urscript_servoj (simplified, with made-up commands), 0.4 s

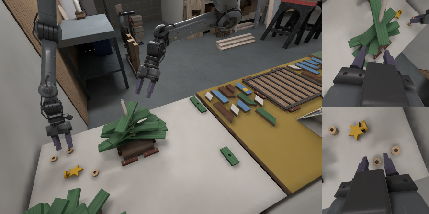R joints 0 34 -38 65 -14 -8 29, 407 -290 60, 50 27 -82, 48 -88 0, 46. L joints -37 26 -67 118 61 -21 -6, 136 64 261, 66 -14 -74, -22 -98 -1, 52. Torso joints 683. Base. Camera 610 333 696, -66 -26 -70, -31 95 -6
right: servoj([0.0011, 0.5895, -0.6564, 1.1426, -0.2385, -0.1475, 0.4980])
right: rq_move(131)
left: servoj([-0.6475, 0.4617, -1.1757, 2.0515, 1.0582, -0.3699, -0.1001])
left: rq_move(113)
set_torso([0.683])
set_base([0.000, 0.000, 0.0000])

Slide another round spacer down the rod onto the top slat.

right: servoj([0.0299, 0.6042, -0.6589, 1.1852, -0.3151, -0.2653, 0.5339])
left: servoj([-0.6441, 0.7203, -1.2252, 2.0886, 0.8525, -0.3419, -0.0294])
set_base([0.000, 0.000, -0.0001])
